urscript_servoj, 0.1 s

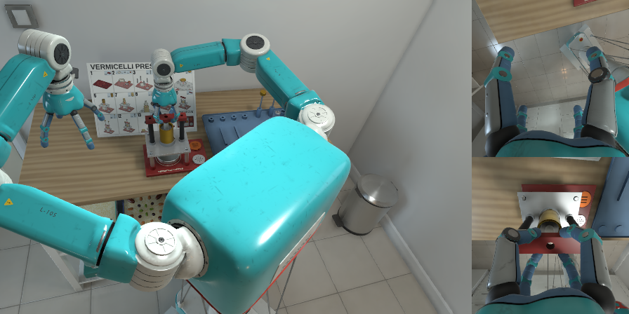R joints 96 39 -86 81 -77 82 46, 513 -121 229, -1 0 -100, -97 -23 1, 43, tips 0 -28 122, 28 0 123, 0 28 122, -28 0 122. L joints 98 57 -60 93 -72 109 -28, 449 207 409, 0 0 -100, 0 -100 0, 126, tips 0 73 123, 73 0 123, 0 -73 123, -73 0 123. Torso joints 483. Base. Camera -186 401 973, 39 -56 -73, -73 -67 12
servoj([1.6830, 0.6851, -1.5075, 1.4098, -1.3407, 1.4312, 0.8025]) # right
rq_move(169) # right
set_thumb([0.000, -0.028, 0.122]) # right
set_index([0.028, 0.000, 0.123]) # right
set_middle([0.000, 0.028, 0.122]) # right
set_ring([-0.028, 0.000, 0.122]) # right
servoj([1.7112, 0.9869, -1.0458, 1.6171, -1.2514, 1.9070, -0.4868]) # left
rq_move(0) # left
set_thumb([0.000, 0.073, 0.123]) # left
set_index([0.073, 0.000, 0.123]) # left
set_middle([0.000, -0.073, 0.123]) # left
set_ring([-0.073, 0.000, 0.123]) # left
set_torso([0.483])
set_base([0.000, 0.000, 0.0000])

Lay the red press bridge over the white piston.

servoj([1.6815, 0.6845, -1.5080, 1.4086, -1.3418, 1.4300, 0.8017]) # right
rq_move(172) # right
set_thumb([0.000, -0.029, 0.122]) # right
